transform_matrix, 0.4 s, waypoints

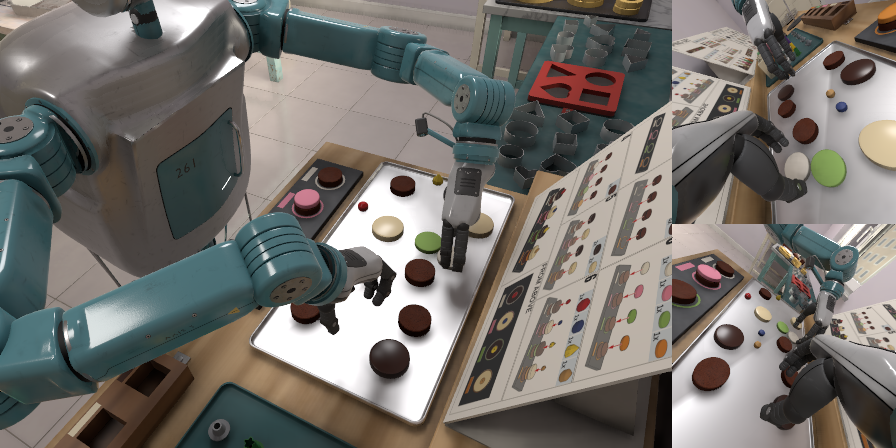R 553 -156 872, 0 0 -100, 33 95 0, 56, tips 15 11 125, 21 82 125, 4 82 125. L 625 41 838, 0 0 -100, -25 97 0, 55, tips 15 -12 124, 21 -82 125, 4 -82 125. Base. Camera 740 -489 1403, -37 61 -70, 88 47 -6
right matrix: -0.946 0.325 0.001 0.553 0.325 0.946 0.000 -0.156 -0.002 0.000 -1.000 0.872; gripper: 0.056; thumb: 0.015 0.011 0.125; index: 0.021 0.082 0.125; middle: 0.004 0.082 0.125
left matrix: -0.967 -0.254 0.001 0.625 -0.254 0.967 0.003 0.041 -0.002 0.003 -1.000 0.838; gripper: 0.055; thumb: 0.015 -0.012 0.124; index: 0.021 -0.082 0.125; middle: 0.004 -0.082 0.125
base: 0.000 0.000 0.000

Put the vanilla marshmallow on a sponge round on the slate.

right matrix: -0.946 0.325 0.001 0.553 0.325 0.946 0.000 -0.155 -0.001 0.000 -1.000 0.872; gripper: 0.057
left matrix: -0.968 -0.251 0.002 0.626 -0.251 0.968 -0.003 0.043 -0.001 -0.003 -1.000 0.818
